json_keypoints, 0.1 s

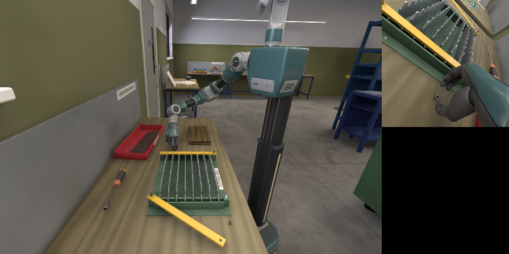R 434 -280 35, 1 -1 -100, 48 88 0, 34, tips 15 23 124, 24 71 125, 6 71 125, -10 40 66, -22 39 60. Base. Camera 841 584 553, -48 -79 -38, -86 51 2
{"arm": {"points": [432.2, -279.0, 155.1, 420.7, -304.0, 35.2, 446.4, -256.9, 35.0], "thumb": [15.3, 22.5, 124.2], "index": [23.8, 71.1, 125.5], "middle": [6.2, 71.3, 125.3], "ring": [-10.0, 40.5, 65.7], "little": [-21.7, 38.9, 59.8]}, "base": [0.0, 0.0, 0.000]}

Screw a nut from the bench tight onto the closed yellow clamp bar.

{"arm": {"points": [433.2, -278.3, 151.6, 424.7, -303.5, 32.0, 443.3, -256.8, 31.3], "thumb": [15.3, 24.5, 124.2], "index": [23.8, 68.1, 125.5], "middle": [6.3, 68.3, 125.3], "ring": [-10.0, 40.4, 65.0], "little": [-21.4, 38.8, 59.8]}}
